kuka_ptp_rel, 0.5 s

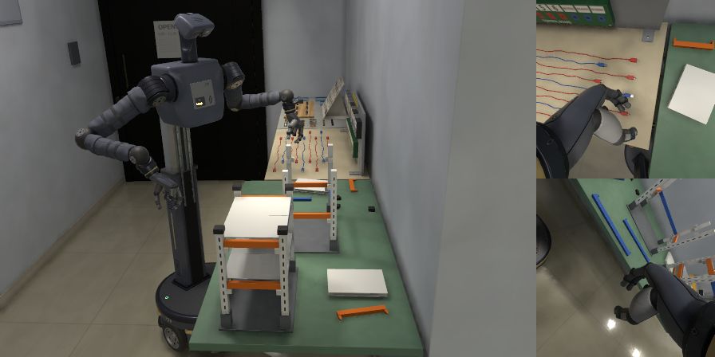R joints -45 47 27 126 63 -56 -50, 315 -392 144, 14 -25 -96, 64 76 -11, 40, tips 15 19 124, 24 74 125, 7 74 125, -10 40 66, -21 39 60. L joints -48 34 53 125 57 -88 69, 235 479 190, 10 -57 -82, -24 -81 53, 40, tips 15 -19 125, 24 -74 126, 6 -75 125, -10 -40 66, -22 -39 60. Torso joints 858. Base. Camera 1775 -1384 903, -63 68 -36, 74 67 -4

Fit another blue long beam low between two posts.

R: PTP_REL {A1 4.62, A2 0.93, A3 -4.15, A4 -1.07, A5 -1.46, A6 -0.79, A7 4.19}
R: GRIP(40.5)
L: PTP_REL {A1 0.05, A2 0.06, A3 -0.06, A4 -0.02, A5 -0.02, A6 -0.03, A7 0.06}
L: GRIP(40.3)
SET_base({forward 0.0, left 0.0, turn_left -0.04})
